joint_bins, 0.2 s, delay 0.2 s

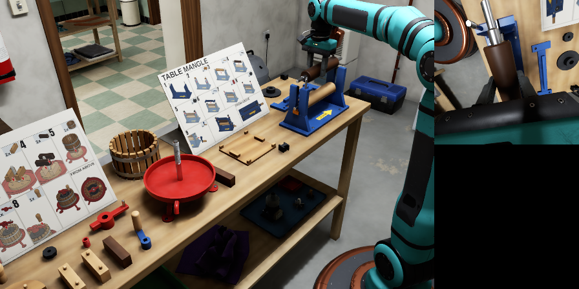R joints 28 -1 96 1 85 62, 585 -271 202, 0 1 -100, 100 0 0, 44. Base. Camera -119 894 765, 61 -57 -55, -70 -71 -4

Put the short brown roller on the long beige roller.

128 128 128 128 128 128 80 128 128 128
